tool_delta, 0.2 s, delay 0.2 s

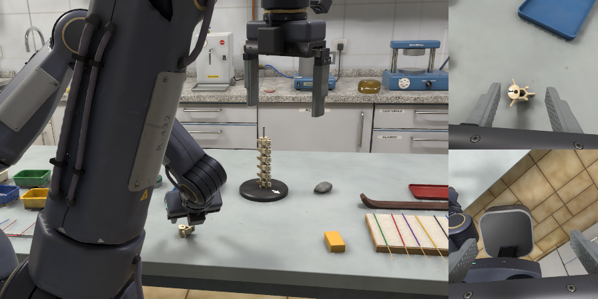R 87 142 639, 0 100 0, 74 0 -68, 110. L -96 447 866, -22 68 70, 96 0 29, 53. Camera 506, -1 32 95, 100 3 0

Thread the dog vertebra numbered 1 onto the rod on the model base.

R500500500500500500500 L486499532500501500460
